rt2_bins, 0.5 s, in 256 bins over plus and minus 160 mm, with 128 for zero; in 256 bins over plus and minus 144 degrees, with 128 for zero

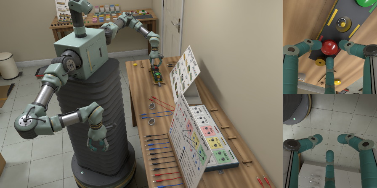R 303 -383 108, -2 -2 -100, 29 -96 2, 35, tips 0 -25 147, 22 13 147, -22 13 147. L 270 579 77, 0 0 -100, 0 -100 0, 38, tips 0 28 145, 23 -13 144, -23 -13 144. Base. Camera 838 -1031 1016, -33 74 -58, 93 37 -4

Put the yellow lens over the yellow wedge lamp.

0 128 128 128 128 128 128 192 128 128 128 128 128 128 128 128 128 46 161 127 128 128 142 163 128 133 130 134 124 130 121 124 130 128 128 128
